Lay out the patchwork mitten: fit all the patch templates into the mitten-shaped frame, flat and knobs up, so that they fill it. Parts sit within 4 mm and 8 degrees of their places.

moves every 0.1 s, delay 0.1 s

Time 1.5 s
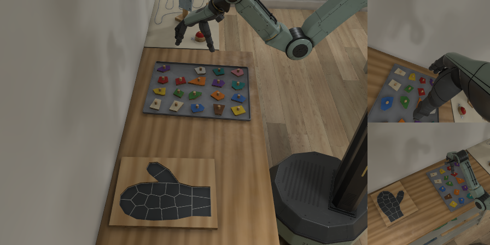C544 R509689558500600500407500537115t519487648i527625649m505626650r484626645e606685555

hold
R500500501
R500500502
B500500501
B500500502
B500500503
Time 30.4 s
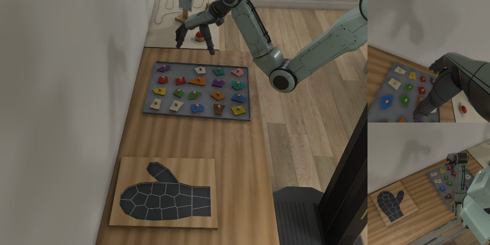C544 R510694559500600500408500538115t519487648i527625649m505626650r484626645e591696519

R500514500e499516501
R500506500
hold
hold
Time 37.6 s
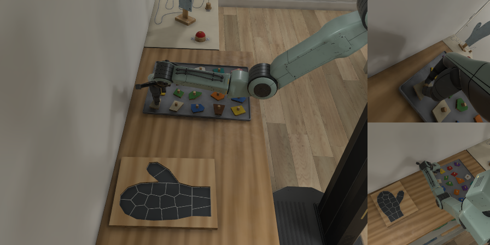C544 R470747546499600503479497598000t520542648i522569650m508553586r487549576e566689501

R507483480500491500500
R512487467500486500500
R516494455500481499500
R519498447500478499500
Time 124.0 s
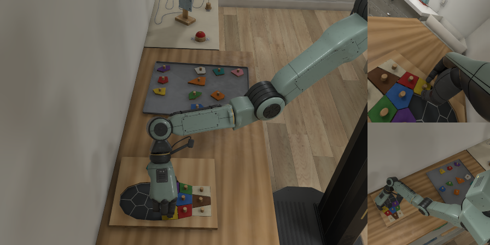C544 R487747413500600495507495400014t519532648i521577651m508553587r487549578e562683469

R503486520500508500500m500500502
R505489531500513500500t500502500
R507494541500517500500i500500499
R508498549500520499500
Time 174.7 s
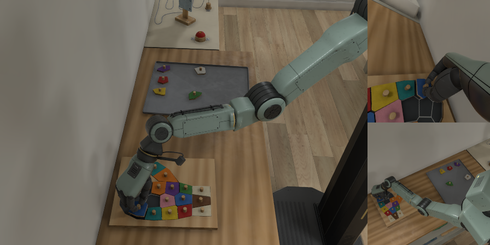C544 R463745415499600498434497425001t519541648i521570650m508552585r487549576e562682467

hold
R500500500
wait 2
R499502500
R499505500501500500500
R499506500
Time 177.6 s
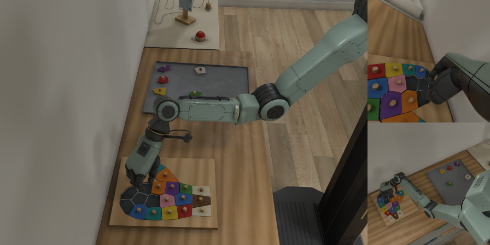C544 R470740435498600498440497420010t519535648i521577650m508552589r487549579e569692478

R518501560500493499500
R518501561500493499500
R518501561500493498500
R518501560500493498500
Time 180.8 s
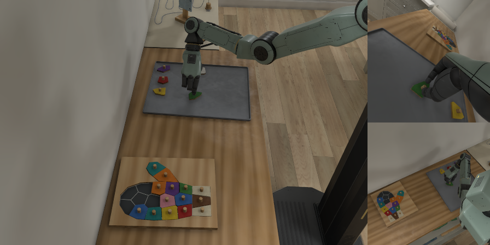C544 R510748562500600497486497401004t519540649i521573650m508552590r487549579e575681540

R500506500t500501499i500496499m500500498r500500499
Rt500503499i500496498m500500497r500500498
R500501500m500500497r500500497
Ri500498500m500500498
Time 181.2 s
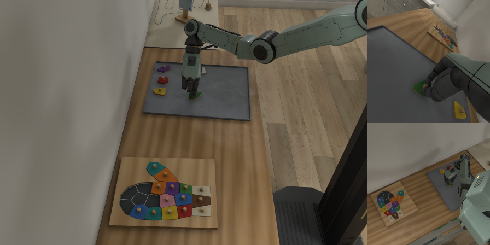C544 R510750562499600497486497401000t519541648i522569650m508553588r487549578e575680540

Rm500500498
hold
hold
R500496500
R500491499
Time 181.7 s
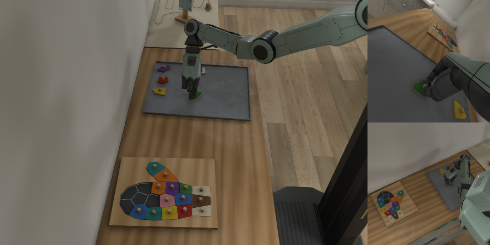C544 R510750562499600497486497401000t519542648i521570651m508553585r487549576e575680540

R499486496500501500500
R497483492500503500500
R492484480500507500500
R487488467499511500500
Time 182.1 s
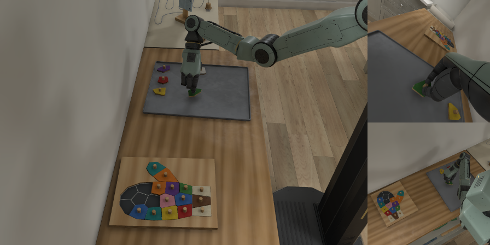C544 R509743560499600498482498402000t519542648i521570651m508553585r487549576e576682538

R483493454499516500500
R480498447500519500500
R479501444500520500500
R479500443499520500500
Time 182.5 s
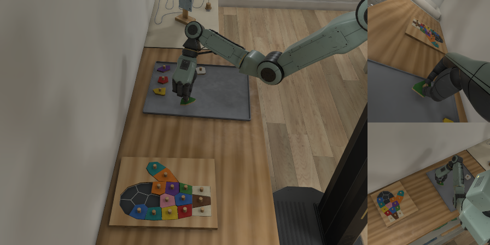C544 R501741539499600498458498409000t519542648i521570651m508553585r487549576e581693526

R478500443499520501500
R478500442499520501500
R478500442499520501500
R478500443500520501500
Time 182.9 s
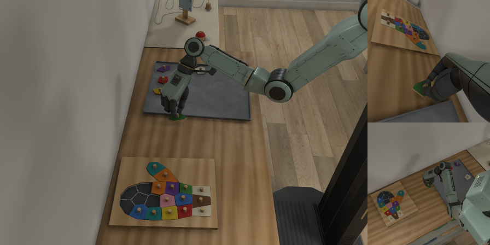C544 R491740514499600498433498426000t519542648i521570651m508553585r487549576e585701511

R478500443500520501500
R478500443500520501500
R478500443500521501500
R478501443500521501500
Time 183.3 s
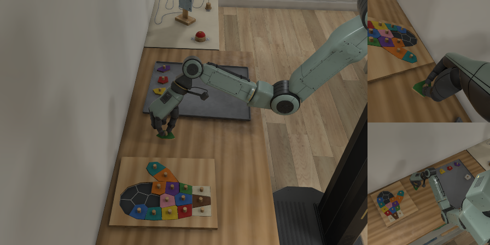C544 R481740489499600499413498450000t519542648i521570651m508553585r487549576e587705499

R478500442500520501500
R478500442500520501500
R478500443500520501500
R478499443500520501500
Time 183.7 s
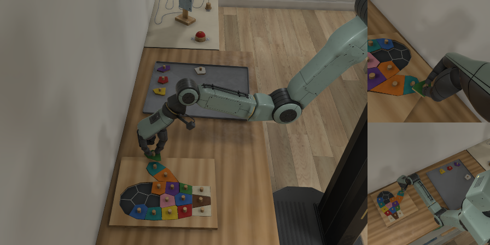C544 R471741464499600499402499480000t519542648i521570651m508553585r487549576e584703486

R478500442501520501500
R478500444501519501500
R481500450500517501500
R484500458500515501500
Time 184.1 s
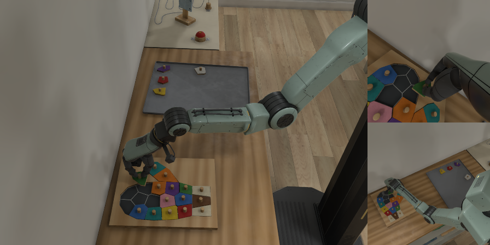C544 R461741440499600500400499509000t519542648i521570651m508553585r487549576e574695471

R486502464501513501500
R488504470501510501500
R490506476500508501500
R494507484500506501500
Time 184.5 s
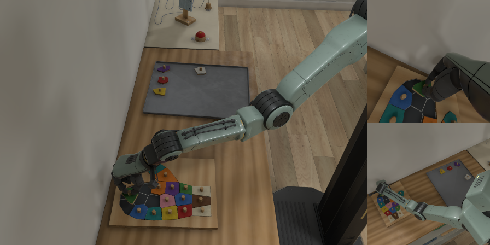C544 R455742426498600500403498526000t519542648i521570651m508553585r487549576e565682458

R497507492
R499506497
R499503499
R500502500
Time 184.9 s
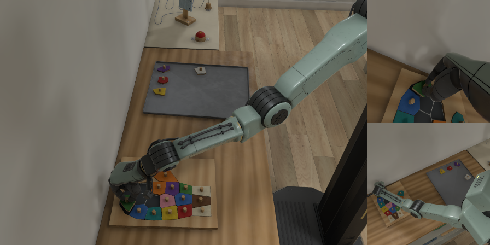C544 R453745422498600500405498531000t519542648i521570651m508553585r487549576e561676454

R500501500500501500500
hold
hold
hold
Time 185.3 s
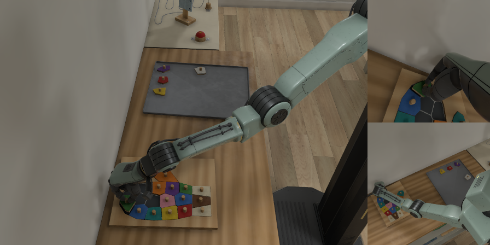C544 R453745422498600500405498532000t519542648i521570651m508553585r487549576e561675453

hold
R500502500500499501500
R500503500
R500505500
R500505500
R500504499
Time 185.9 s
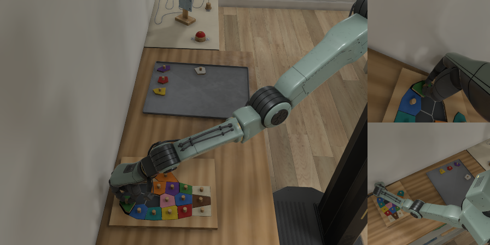C544 R453746422497600500405497531000t519542648i521570651m508553585r487549576e561675453

R500503498
R500502497
R500501497t501502500
R499501498t500501500i500499500
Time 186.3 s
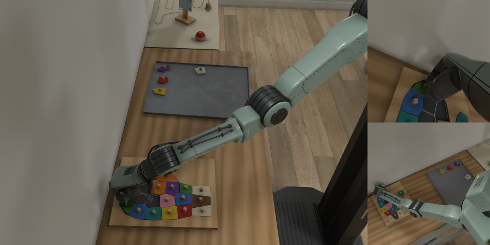C544 R453748421497600500405497531000t519542648i521570651m508553585r487549576e560674453

R499501499t500499500i500501500
hold
Rt500499500i500501500
Rt500499500i500502500
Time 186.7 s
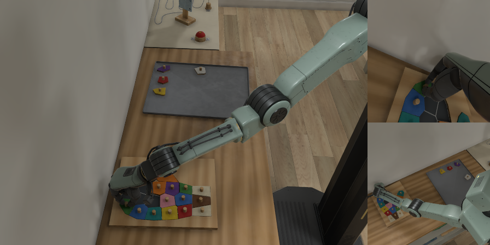C544 R453749420497600500405497531002t519541649i521571651m508553585r487549576e560673452

Rt500497500i499503500
Ri499503500
Ri499503500m500500502r500500502
R500499500t501500500i500501500
R500495500t501497500i500504499m500500503r500500502
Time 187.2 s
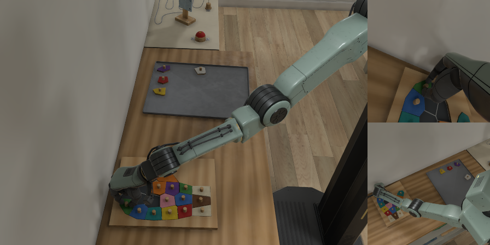C544 R453749420497600500405497531006t519538649i521574651m508553586r487549577e560673452

R500491501m500500502r500500502
R501488504t500497500m500500502
R501485509500501500500
R502486521500502500500
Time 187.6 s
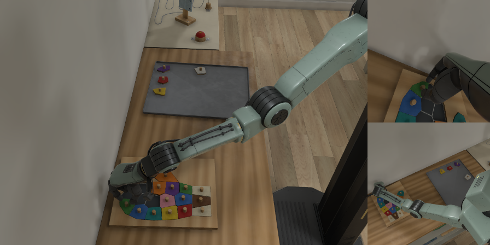C544 R453745421496600500405497531011t520535649i521577650m508553589r487549580e561675453

R504489535500502500500
R506495548500503500500
R506498557500504500500
R506500560500504499500
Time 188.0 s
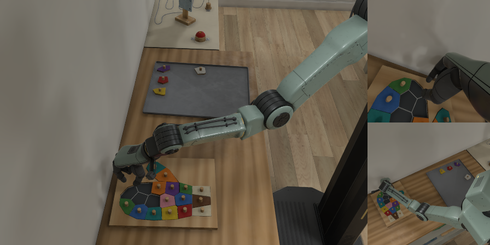C544 R455740438496600500406496535011t520535649i521577650m508553589r487549580e567685461

R506501561501503499500
R506501560501504499500
R506500560500504500500
R506500560500504500500
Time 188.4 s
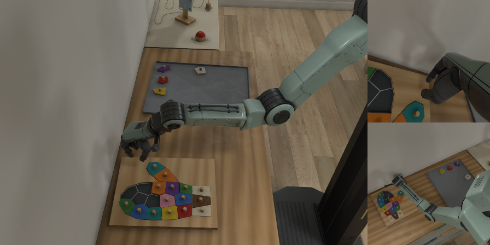C544 R458740465496600501409496540011t520535649i521577650m508553589r487549580e572694474

R507500561501504500500
R506500560501504499500
R506501560500504499500
R506500560500504500500
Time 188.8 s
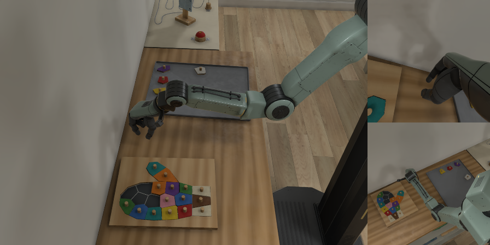C544 R462740492497600501411497546011t520535649i521577650m508553589r487549580e577699485

R507500560501504500500
R507500559501504500500
R506500560500504500500
R506499560500504500500
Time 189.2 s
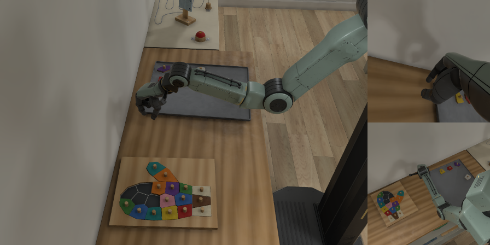C544 R465741519497600501414497551011t520535649i521577650m508553589r487549580e579700495

R506499560501504500500
R506500560501504500500
R507500559500504500500
R507499560500504500500
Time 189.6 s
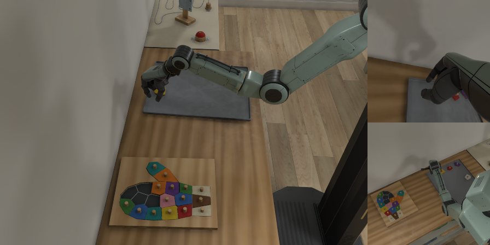C544 R468740546497600501417497556011t520535649i521577650m508553589r487549580e579699506

R506499560501504500500
R506500560501504500500
R506500559501504500500
R506499559501504500500
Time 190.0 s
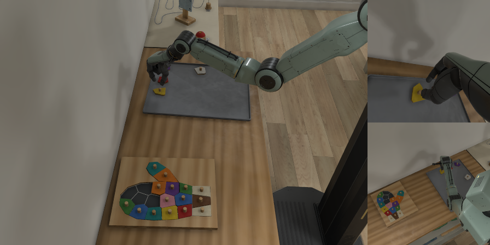C544 R472740572498600501420498560011t520535649i521577650m508553589r487549580e577694517

R506499559501504501500
R506499556500504501500
R506500551500503500500
R505501542501503500500
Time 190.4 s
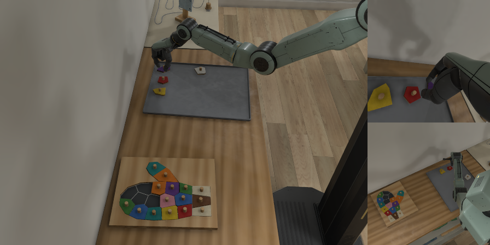C544 R475740598498600501424498565011t520535649i521577650m508553589r487549580e574685531

R503503531
R501503519501501501500
R501502510
R501503503501501500500
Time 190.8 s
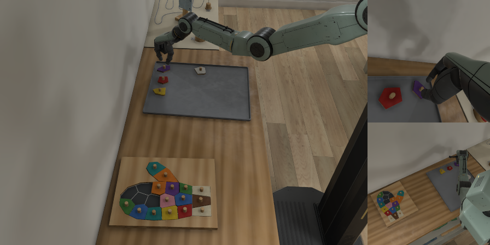C544 R477742610498600501425498567011t520535649i521577650m508553589r487549580e571677540

R500502501
hold
hold
hold
R499506499t500504500i500498500
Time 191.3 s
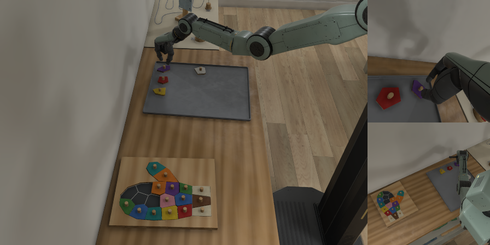C544 R477742611498600502426497567011t520535649i521577650m508553589r487549580e571676540

R498512500t500505500i500495500
R498514500t500505500i501492500
R499514500t500504500i500496500
R500510500t499504500i500496500
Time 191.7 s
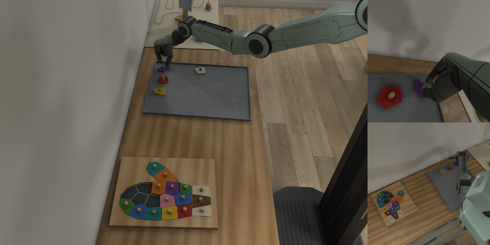C544 R476747611498600502426497567004t520539649i521573650m508553589r487549580e569674541

R500505500t500504500
R501503499t500501500m500500499r500500499
Rm500500498r500500498
R500502500t500502499i500497499m500500497r500500497
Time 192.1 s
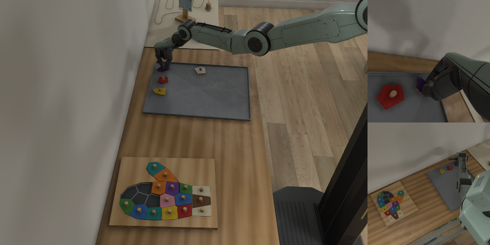C544 R476750611498600502426497567001t519542649i521570650m508553589r487549580e569673542

Rm500500497
Rr500500498
hold
R500499500
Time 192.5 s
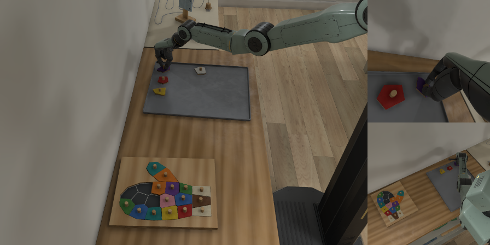C544 R476750611498600502426497567001t519541649i521569650m508553586r487549576e569672542

R500496500
R500491499
R500485496
R499482491500499500500
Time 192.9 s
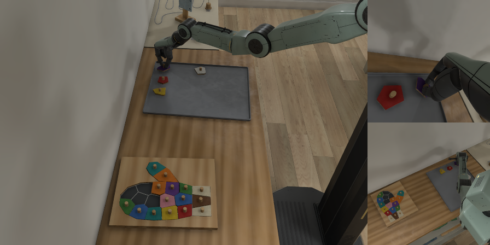C544 R476747610498600502426497567001t519542649i521569650m508553586r487549576e569674541

R498484478
R496488465500498500500
R495494452500497500500
R494498443499497499500
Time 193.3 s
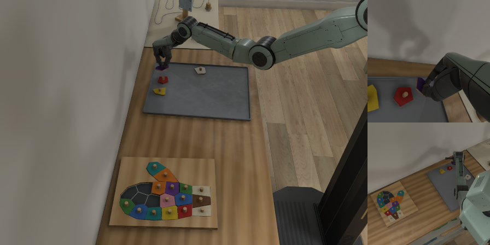C544 R475741599497600502424496565001t519542649i521570650m508553586r487549576e573682534

R494500440499497499500
R493500439500496500500
R494501439500496500500
R494501439499497499500
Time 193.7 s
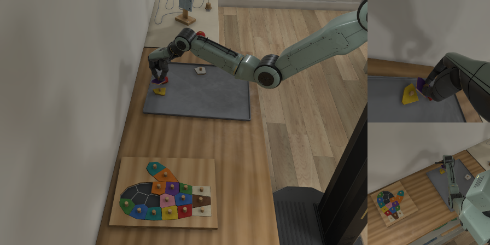C544 R471741572497600502421496561001t519542649i521569650m508553586r487549576e576693520

R493501439499497499500
R493500439499496499500
R494500439499496500500
R494500440500497500500
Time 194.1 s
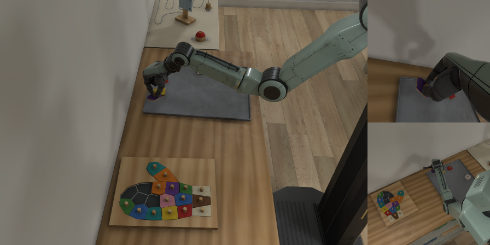C544 R469741549498600502418497558001t519542649i521569650m508553586r487549576e578698508

R494500440500497499500
R493500440499497499500
R493501440499497500500
R494500440499496500500t501503500
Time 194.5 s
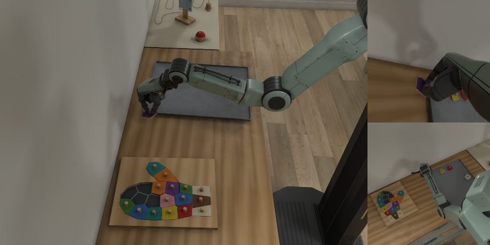C544 R465741519498600502416497554001t519542649i521569650m508553586r487549576e578700497

R495500440500496500500
R494500440500497500500
R494500440499497500500
R494499440499496500500
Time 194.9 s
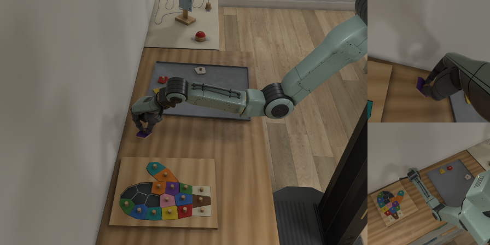C544 R462741492497600502413497549000t520542649i521570650m508553586r487549576e577699487

R494499440499496500500
R494500440500497500500
R493499440500497500500
R494500440499496500500
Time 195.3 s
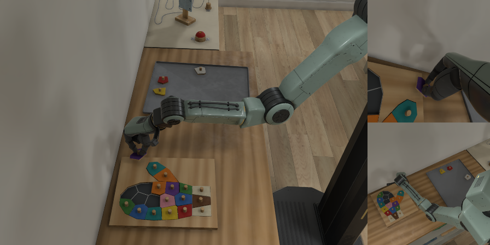C544 R459741469498600501411497545000t520542649i521570650m508553586r487549576e573695476

R495500444499496500500
R495501449
R496504458500498500500
R497507468500498500500
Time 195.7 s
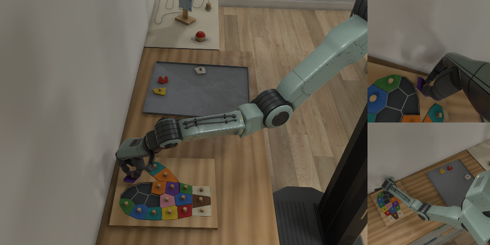C544 R456741441498600501409498541000t520542649i521570650m508553586r487549576e567687464

R498507481499498501500
R499507490
R500507497
R500504499
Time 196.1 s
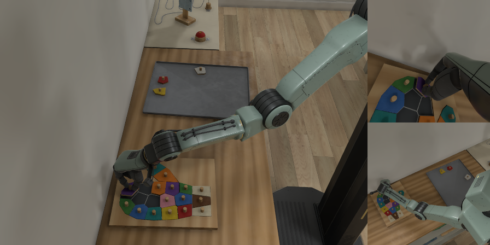C544 R455745433498600501408497539000t520542649i521570650m508553586r487549576e565683459

R500502500
hold
hold
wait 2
R500500501
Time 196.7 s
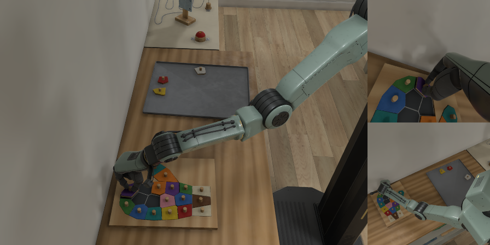C544 R455745433497600501408497539000t520542649i521570650m508553586r487549576e565682459

hold
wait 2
R499501500500500499500
R498503500501499498500
R498505500500499498500
